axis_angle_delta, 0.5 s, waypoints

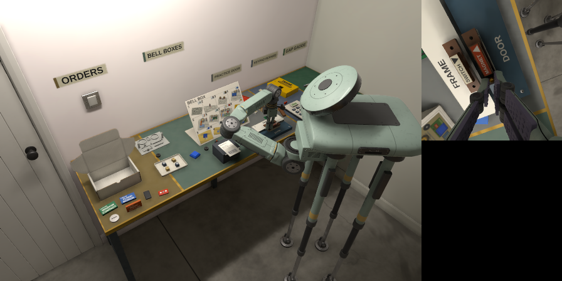R 323 -374 63, 0 0 -100, -25 97 0, 7. Base. Camera 525 1126 1221, 8 -75 -65, -100 -9 -2

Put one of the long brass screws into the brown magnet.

position: 0.0 -0.1 0.0; gripper: 2.2
base: 0.0 0.0 0.0
